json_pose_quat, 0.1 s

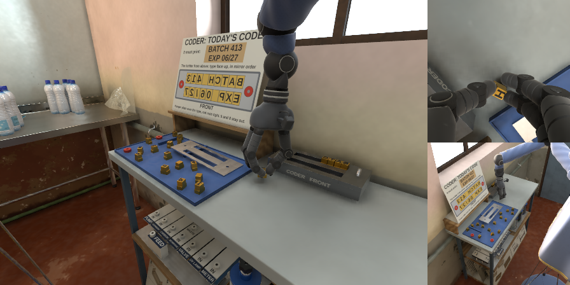R 738 -292 43, -11 0 -99, -85 52 9, 8, tips 0 -15 175, 15 12 176, -15 18 178. Base. Camera 313 -606 320, 58 73 -36, 78 -63 -2
{"arm": {"position": [0.738, -0.292, 0.043], "rotation": [0.050, 0.490, -0.870, -0.026], "gripper": 0.008, "thumb": [0.000, -0.015, 0.175], "index": [0.015, 0.012, 0.176], "middle": [-0.015, 0.018, 0.178]}, "base": [0.000, 0.000, 0.000]}

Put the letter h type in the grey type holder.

{"arm": {"position": [0.744, -0.294, 0.073], "rotation": [0.045, 0.425, -0.903, -0.036], "gripper": 0.000, "thumb": [0.000, -0.009, 0.173], "index": [0.015, 0.011, 0.176], "middle": [-0.015, 0.010, 0.176]}}
